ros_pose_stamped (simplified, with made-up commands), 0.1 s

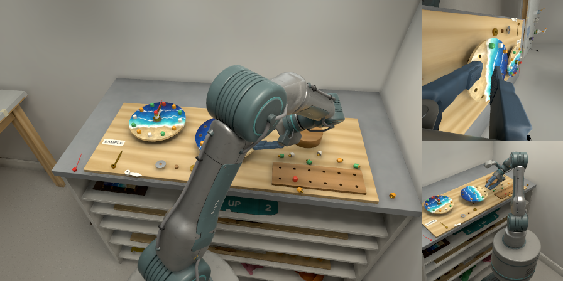R 478 -117 126, 7 81 -58, 36 53 77, 21. Base. Camera -201 -171 789, 68 19 -71, 21 -98 -5
pose: {position: {x: 0.4777, y: -0.1172, z: 0.1264}, orientation: {x: -0.177, y: -0.872, z: -0.453, w: 0.052}}
gripper: {position: 0.0211}
base: {forward: 0.0000, left: 0.0000, turn_left: 0.000}

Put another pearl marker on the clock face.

pose: {position: {x: 0.4860, y: -0.1386, z: 0.1249}, orientation: {x: 0.022, y: -0.930, z: -0.366, w: -0.011}}
